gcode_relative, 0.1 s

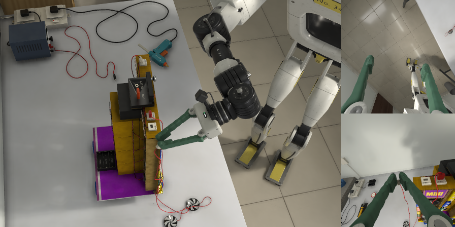R 871 -247 543, 71 -58 -40, -65 -75 -8, 6. L 567 477 713, 4 0 -100, 0 -100 0, 124. Camera 1373 30 1580, -48 -25 -84, -53 85 5

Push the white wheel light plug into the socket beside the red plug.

T1 G91 G1 X2.2 Y4.3 Z-1.0 A0.0 B0.0 C0.0 S0.0
